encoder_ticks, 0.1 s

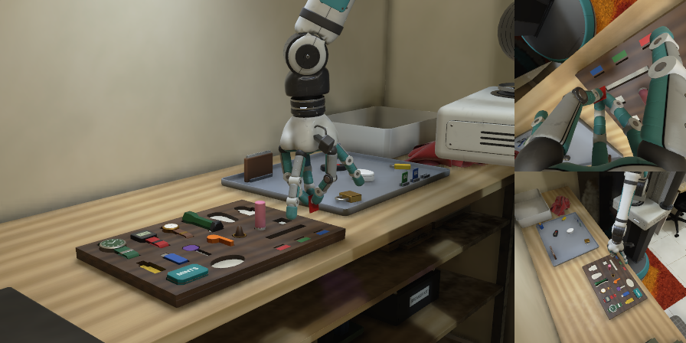R joints -29 23 131 -6 30 44, 390 170 865, -3 -8 -100, 98 -17 -2, 2, tips 0 -8 147, 100 -33 139, 7 7 148, -6 6 149, -100 -33 139. Torso joints 680. Base. Camera -108 1140 1179, 52 -82 -24, -85 -53 -1
1718,2310,3539,1983,2387,2549,2,0,-8,147,100,-33,139,7,7,148,-6,6,149,-100,-33,139,680,0,0,2048

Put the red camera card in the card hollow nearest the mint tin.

1637,2368,3449,1981,2444,2629,0,0,-4,145,100,-33,139,3,4,145,-2,1,146,-100,-33,139,680,0,0,2048
